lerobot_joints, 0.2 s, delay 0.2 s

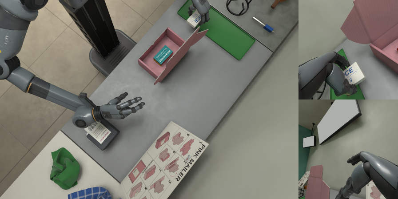R joints -7 65 -24 97 8 49 84, 507 -260 264, 24 91 -33, 68 8 73, 96, tips 17 -13 122, 29 102 125, 6 107 125, -13 40 67. L joints 5 83 -48 127 13 -45 77, 462 293 102, 1 0 -100, -100 0 -1, 53, tips 17 -9 123, 26 -79 124, 6 -79 124, -13 -42 56. Torso joints 805. Base. Camera 626 -299 1011, -8 11 -99, 76 64 1
{"right_j1.pos": -6.6, "right_j2.pos": 64.7, "right_j3.pos": -23.6, "right_j4.pos": 97.2, "right_j5.pos": 7.9, "right_j6.pos": 48.8, "right_j7.pos": 83.5, "right_grip.pos": 100, "right_thumb_x.pos": 17.0, "right_thumb_y.pos": -12.9, "right_thumb_z.pos": 121.9, "right_index_x.pos": 28.6, "right_index_y.pos": 102.0, "right_index_z.pos": 124.8, "right_middle_x.pos": 5.6, "right_middle_y.pos": 107.5, "right_middle_z.pos": 124.8, "right_ring_x.pos": -13.1, "right_ring_y.pos": 40.4, "right_ring_z.pos": 67.1, "left_j1.pos": 4.7, "left_j2.pos": 83.1, "left_j3.pos": -47.6, "left_j4.pos": 127.1, "left_j5.pos": 12.7, "left_j6.pos": -44.6, "left_j7.pos": 77.0, "left_grip.pos": 55, "left_thumb_x.pos": 16.6, "left_thumb_y.pos": -9.4, "left_thumb_z.pos": 123.3, "left_index_x.pos": 26.4, "left_index_y.pos": -78.6, "left_index_z.pos": 124.4, "left_middle_x.pos": 5.6, "left_middle_y.pos": -79.1, "left_middle_z.pos": 124.4, "left_ring_x.pos": -13.5, "left_ring_y.pos": -42.1, "left_ring_z.pos": 56.3, "t1.pos": 804.7, "forward.pos": 0.0, "left.pos": 0.0, "turn_left.pos": 0.0}

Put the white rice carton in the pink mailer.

{"right_j1.pos": -6.7, "right_j2.pos": 64.8, "right_j3.pos": -23.5, "right_j4.pos": 97.3, "right_j5.pos": 7.9, "right_j6.pos": 48.7, "right_j7.pos": 83.5, "right_grip.pos": 100, "right_thumb_x.pos": 17.3, "right_thumb_y.pos": -12.7, "right_thumb_z.pos": 122.1, "right_index_x.pos": 29.0, "right_index_y.pos": 105.8, "right_index_z.pos": 124.0, "right_middle_x.pos": 5.6, "right_middle_y.pos": 106.6, "right_middle_z.pos": 124.4, "right_ring_x.pos": -13.0, "right_ring_y.pos": 39.8, "right_ring_z.pos": 67.4, "left_j1.pos": 13.3, "left_j2.pos": 70.4, "left_j3.pos": -54.9, "left_j4.pos": 132.6, "left_j5.pos": 9.5, "left_j6.pos": -62.1, "left_j7.pos": 76.1, "left_grip.pos": 40, "left_thumb_x.pos": 17.6, "left_thumb_y.pos": -21.5, "left_thumb_z.pos": 122.5, "left_index_x.pos": 26.5, "left_index_y.pos": -73.0, "left_index_z.pos": 123.5, "left_middle_x.pos": 5.6, "left_middle_y.pos": -73.2, "left_middle_z.pos": 123.3, "left_ring_x.pos": -13.4, "left_ring_y.pos": -42.1, "left_ring_z.pos": 56.2, "t1.pos": 804.2, "forward.pos": 0.0, "left.pos": 0.0, "turn_left.pos": 0.0}
